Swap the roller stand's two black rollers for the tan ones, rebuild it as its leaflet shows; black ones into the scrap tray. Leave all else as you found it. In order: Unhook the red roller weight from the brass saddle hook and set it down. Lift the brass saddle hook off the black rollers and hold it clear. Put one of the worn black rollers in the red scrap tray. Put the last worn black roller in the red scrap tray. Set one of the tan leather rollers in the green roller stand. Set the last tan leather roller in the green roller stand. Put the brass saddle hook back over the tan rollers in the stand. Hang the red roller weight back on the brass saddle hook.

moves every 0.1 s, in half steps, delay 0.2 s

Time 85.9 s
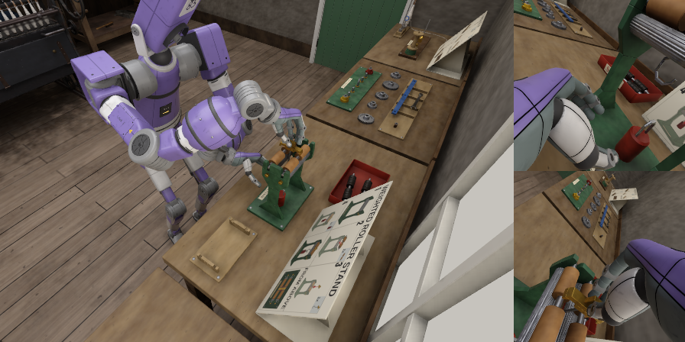C547 R529632408534593485563490577005t515536625i522554626m504557625r488549622e436624386 L513684415557554438426500432051t515486624i521420626m504420625r487419622e487687493

R500508500498502501500 L513508485t500497500i500501500r500502500e490504498
R502518499497504504500 L526518472497500499500t500492500i500504500m500501500e481506493
R501522497 L532524465t500497500i500501500m500500501e488502488
R500522500 L534522464t500501500m500502500
R498520501 L532514465500502500500i500499500m500501500
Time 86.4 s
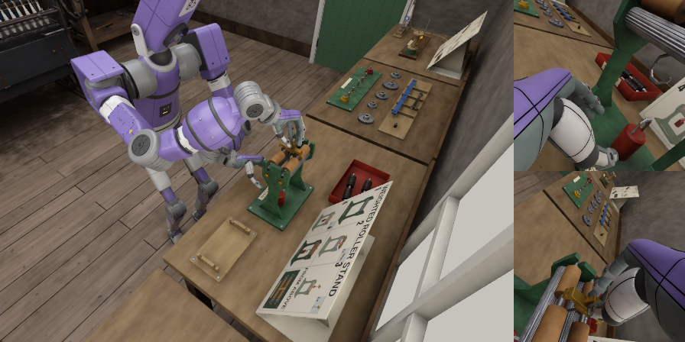C547 R529635408532593483565491576005t515536625i522554626m504557625r488549622e436625386 L516686411557553437426500432046t515482624i521422626m504420625r487421622e485687491

R500518500 L527510469
R500510500 L525506473
R500504500 L521504474
L515502484
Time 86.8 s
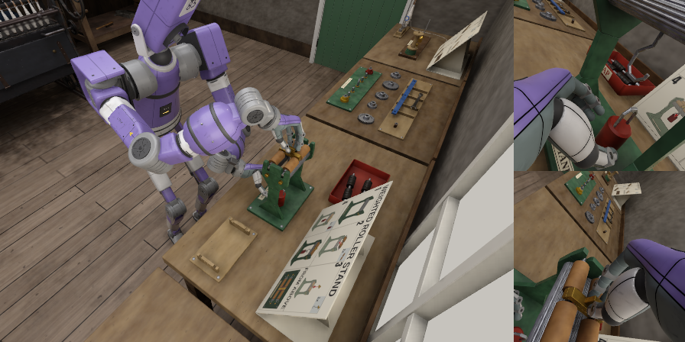C547 R529639407532593483565491576005t515536625i522554626m504557625r488549622e435627386 L523689404557553437426500433048t515484624i521422626m504421625r487421622e486686487

hold
hold
hold
Lt500497500i500503500m500503500r500503500
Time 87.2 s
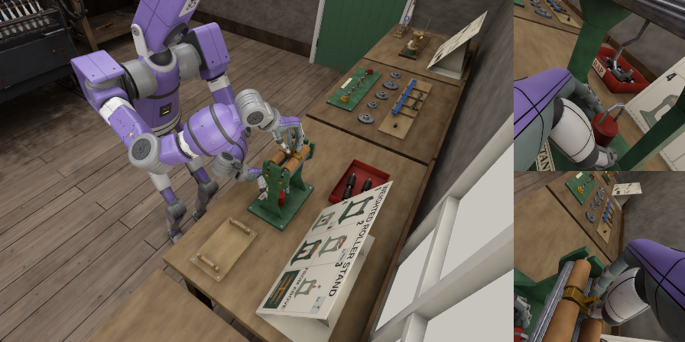C547 R529639408532593483565491576005t515536625i522554626m504557625r488549622e435627386 L525690402557553437426500433048t515485624i521422626m504421625r487421622e486685486

Lt500495500i500505500m500505500r500505500
Li500505500r500505500
Lt500496500i500506500m500505500r500506500
Lt500496500i500506500m500505500r500506500
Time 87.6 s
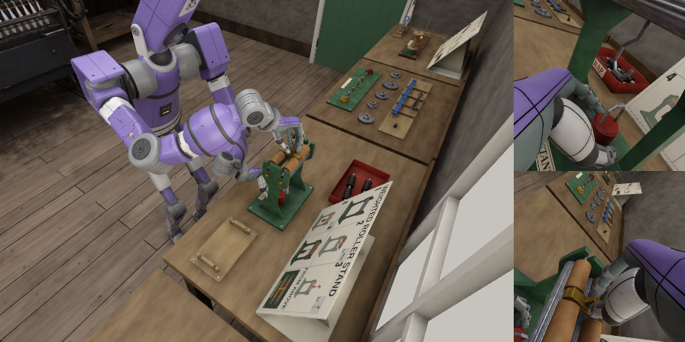C547 R529639407532593483565491576005t515536625i522554626m504557625r488549622e435627386 L525690402557553437426500433040t515481624i521426626m504425625r487425622e486685486

Li500506500m500505500r500506500
Lt500497500i500506500m500505500r500506500
Lt499500500i500502499m499500500r500505500
Lt500491498i500506498m500501499
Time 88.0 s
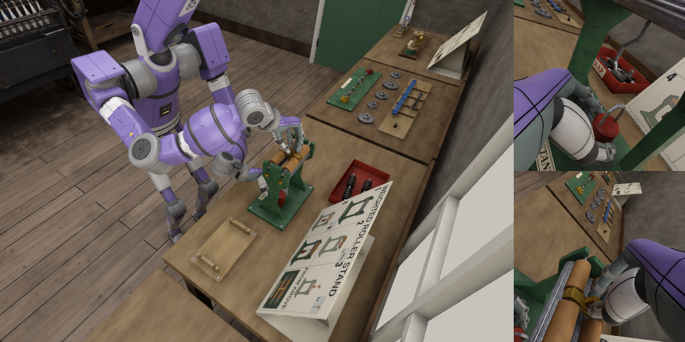C547 R529639408532593483565491576005t515536625i522554626m504557625r488549622e435627386 L525690402557553437426500433033t515478624i521431626m504430625r487433622e486685486

Lt501482495i500510497m500503498
L499498498t502477494i499513497m501506498
L500484500r500503499
L501468502i499514496m500507498r501505498
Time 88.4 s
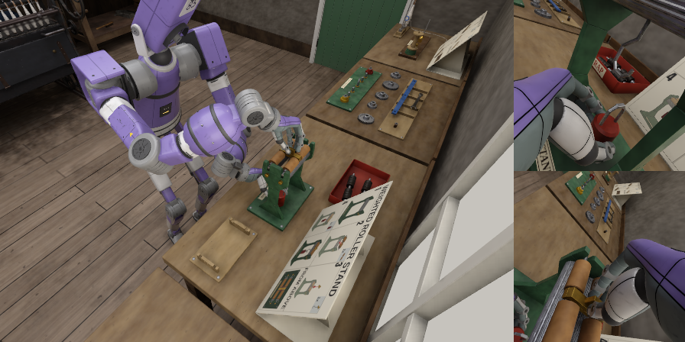C547 R529639407532593483565491576005t515536625i522554626m504557625r488549622e435627385 L525690401557553437426500433030t515476624i521431625m504430625r487435622e486685486

L501456502i500515496e514490491
L499454503t503479494e515490489
L499456503i500514496r500502499e511490490
L499464503e506492490
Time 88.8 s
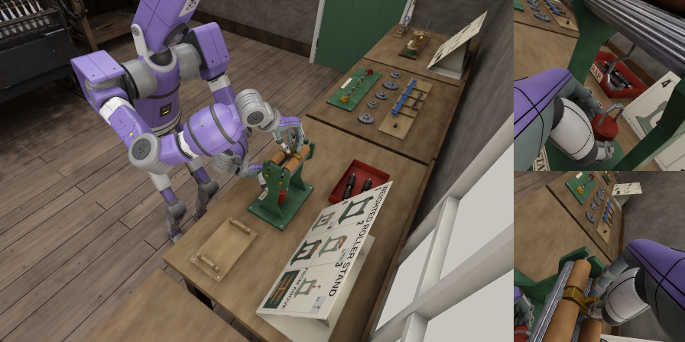C547 R529639407532593483565491576005t515536625i522554626m504557625r488549622e435627385 L525683402557553437426500433030t515476624i521432625m504431625r488437621e488684484

L500476500
Rm500497499
hold
hold
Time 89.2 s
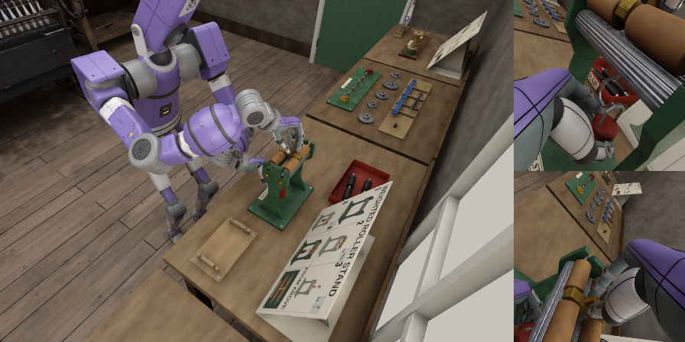C547 R529639407532593483565491576005t515536625i522554626m504556625r488549622e435627385 L525678402557553437426500433030t515476624i521432625m504431625r487437621e489682483

L510498511
L517498523
L521502525
L515510517
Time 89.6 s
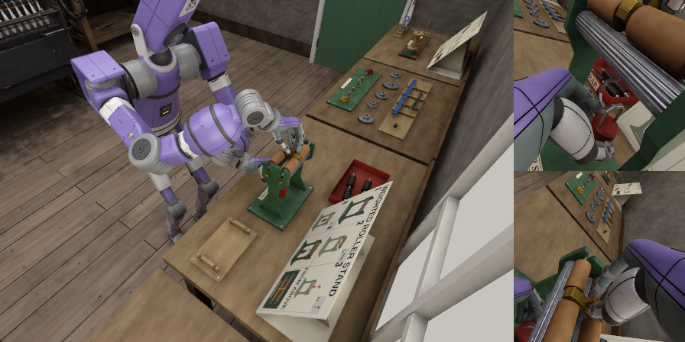C547 R529639407532593483565491576004t515536625i522554626m504556625r488549622e435627385 L527678404557553437426500433030t515476624i521432625m504431625r487437621e490683485

L507518510
Rt501507498i499494498m500499499 L502524504t502483496i499511497m500505499r500501500
Rt500502500i500498500 Lt501494499i500504499m500502500r500501500
Rt500499500i500501500m500501500r500501500 Lt500501500i500499500m500499500r500499500
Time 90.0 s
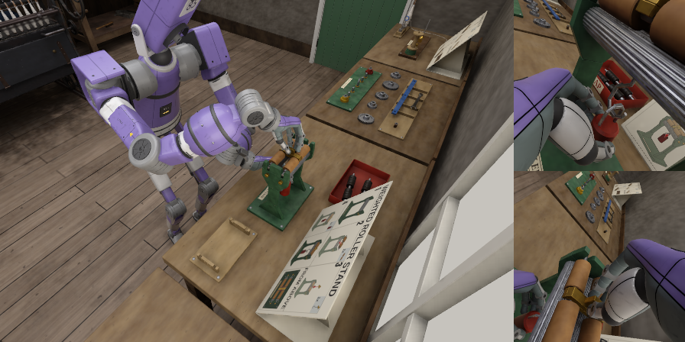C547 R529639407532593483565491576005t515536625i522554626m504556625r488549622e435627385 L529681407557553437426500433030t515476624i521432625m504431625r487437621e490684488

Rt500499500i500501500m500501500r500502500 L498500501t500501500m500499500r500498500
Rt500498499i500502499m500502500r500503500 Lt500501500i500498500m500498500r500497500
Ri500503499m500503500r500503500 Lt501502500i500498500m500497500r500497500
Rt500495500i500507500m500506500r500507500 Lt501505500i500493500m500494500r500493500
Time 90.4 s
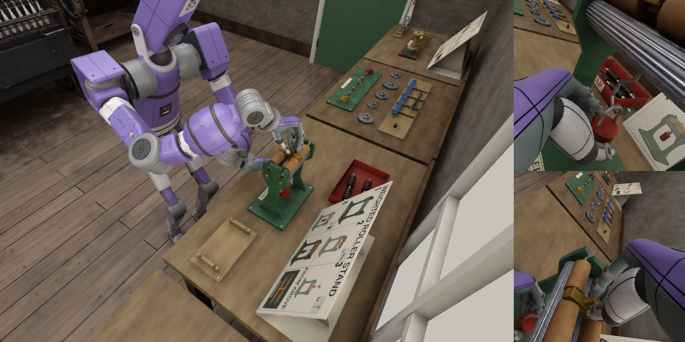C547 R529639408532593483565491576008t515534625i522555626m504557625r488551622e435627385 L529682407557553437426500433034t514478624i521430626m503429625r487435621e490684488

Rt500494500i500510500m500507500r500511500 Lt501507500i500491500m500492500r500487500
Rt500496500i499508500r500509499 Lt500506500m500494500r500488500
Rr500509500 L500500500
Li500499500
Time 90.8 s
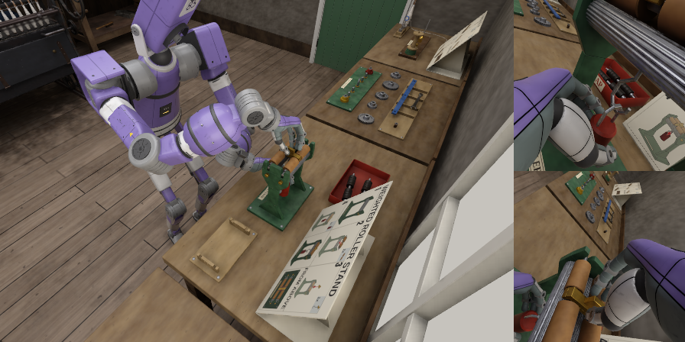C547 R529639408532593483565491576021t515528624i522564625m504564625r488561622e435627385 L529682407557553437426500433048t515484624i521422626m503421625r487423621e490684488

hold
hold
hold
R499476498t500495500i500505500m500506500r500506500 L484498519t500505500i500495500m501495500r500494501e503504516
R496452497500502500500t500489500i500511500m500511500r500511500 L467494538500502500500e499510529
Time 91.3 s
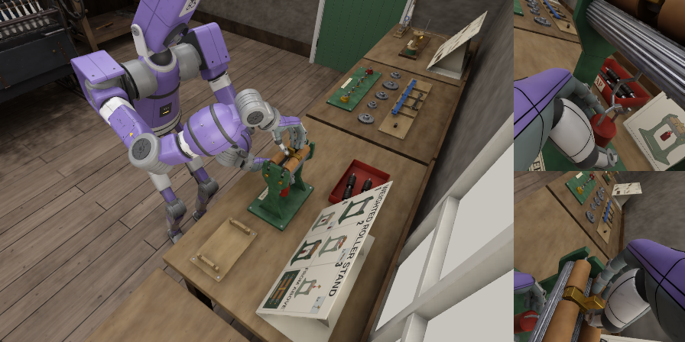C547 R529639408532593483565491576023t515528624i521566625m504565625r487566622e435627385 L529682407557553437426500433050t515486624i521421626m503421625r487421621e490684488

R483436493500504500500m500511500r500511500 L455492550500504500500e495514540
R465438483500506500500 L452490556501508502500e481522544
R441448469500510500500 L449484564504516505500e462532560
R420454458500514500500 L444478573507524505500e443536571
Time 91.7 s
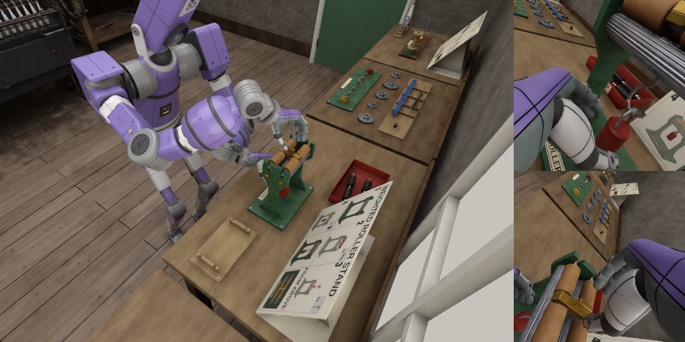C547 R527629406532593482566491575042t515519624i521576625m504576625r487576622e434621384 L522681414555553436424500435060t515490624i521416626m504416625r487415622e488687496

R412460455500516500500 L452476567508524503500e439530567
R415466456500516500500 L465482552505518502500e445522551
R429474463499514503500 L483492528503510501500e465512528
R449480473501510502500 L494498510
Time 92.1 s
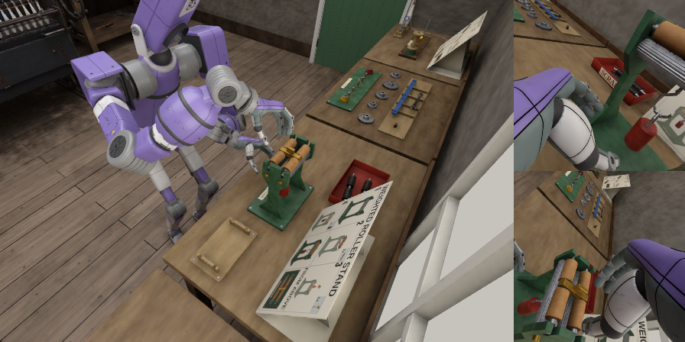C547 R511620398531593479573491568045t515517624i521577625m504577625r487578622e421619376 L511676428543558431415500447060t515491624i521416626m504416625r487415622e477693509

R473490486
hold
R500500500
hold
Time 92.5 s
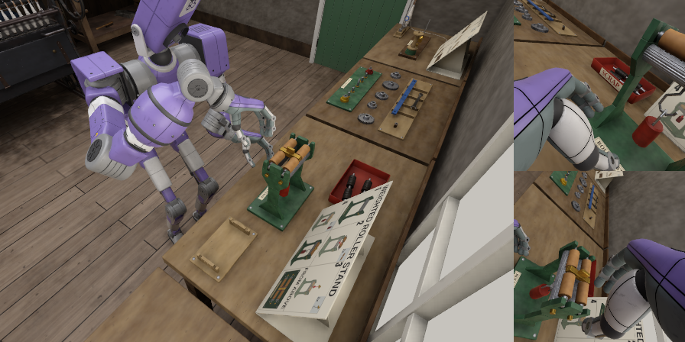C547 R501616393529593478577491563045t515517624i521577625m504577625r487578622e415619373 L510676431541558430414500450060t515491624i521416626m504416625r487415622e475694511

hold
hold
hold
hold
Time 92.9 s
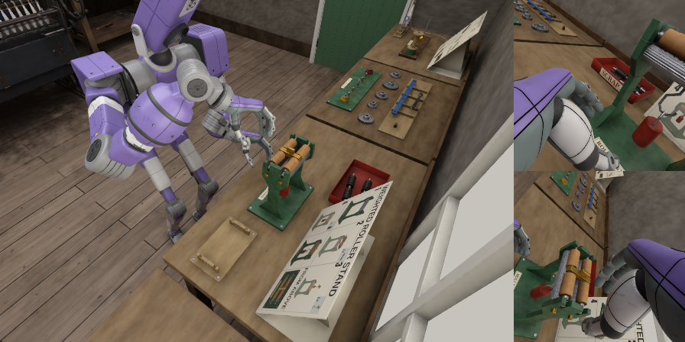C547 R502616393529593478577491563045t515517624i521577625m504577625r487578622e415619373 L510676431541558430414500450060t515491624i521416626m504416625r487415622e475694511

hold
hold
hold
hold
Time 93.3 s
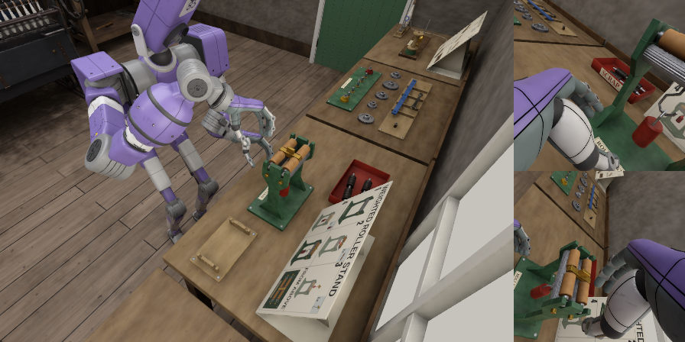C547 R502616393529593478577491563045t515517624i521577625m504577625r487578622e415618373 L510676430541558430414500450060t515491624i521416626m504416625r487415622e475694510

hold
hold
hold
hold
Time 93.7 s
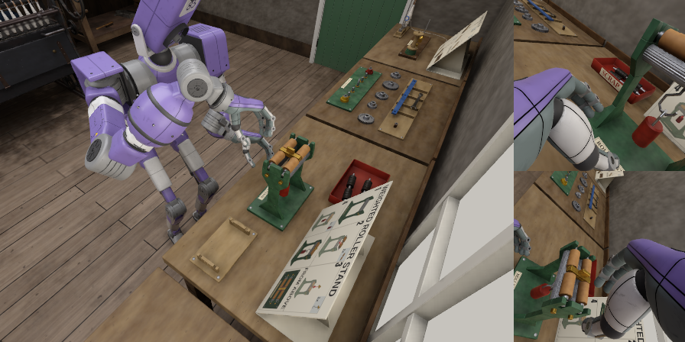C547 R502616393529593478577491563045t515517624i521577625m504577625r487578622e415618373 L510676430541558430414500450060t515491624i521416626m504416625r487415622e475694510

done
